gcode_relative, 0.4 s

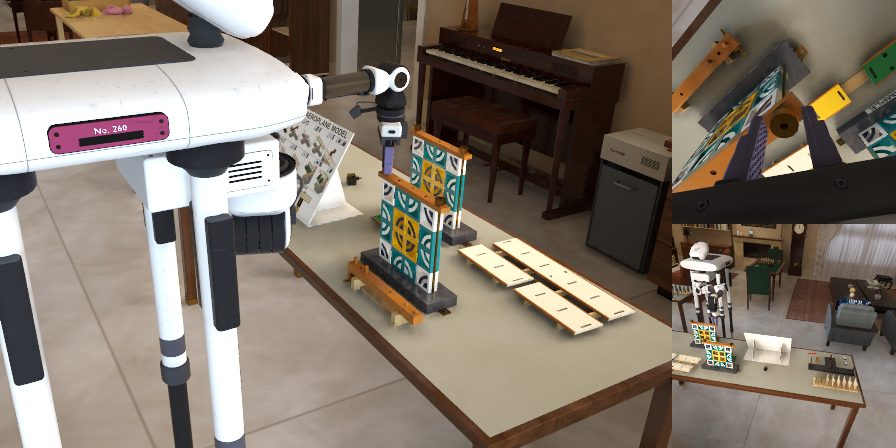R 741 371 275, -1 0 -100, 46 89 0, 34. Base. Camera -163 -996 883, 44 79 -43, 88 -48 2

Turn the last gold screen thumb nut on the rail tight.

G91 G1 X-0.3 Y0.2 Z0.0 A-0.1 B-0.2 C1.2 S0.3
